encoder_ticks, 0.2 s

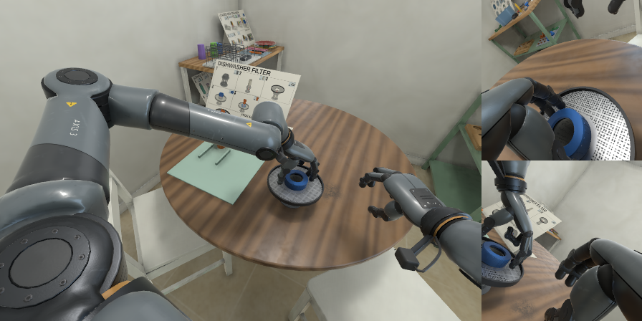R joints 59 81 -55 130 -143 32 -120, 529 -52 164, 46 31 -83, 68 48 55, 41, tips 17 18 123, 26 76 124, 6 76 124, -13 40 67. L joints 83 78 -89 122 78 -39 25, 562 128 98, -1 1 -100, -72 69 1, 80, tips 17 2 124, 28 -94 125, 6 -94 125, -13 -40 66. Torso joints 527. Base. Head 32 41. Camera 121 45 528, 64 40 -66, 53 -85 0
2716,2971,1417,3523,421,2408,678,41,17,18,123,26,76,124,6,76,124,-13,40,67,2997,2937,1036,3436,2941,1610,2330,80,17,2,124,28,-94,125,6,-94,125,-13,-40,66,527,0,0,2048,2414,2515

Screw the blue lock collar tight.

2716,2971,1417,3523,421,2408,678,41,17,18,123,26,76,124,6,76,125,-13,40,66,2994,2924,1013,3482,2705,1512,2727,79,17,2,124,28,-94,125,6,-94,124,-13,-40,66,527,0,0,2048,2414,2515
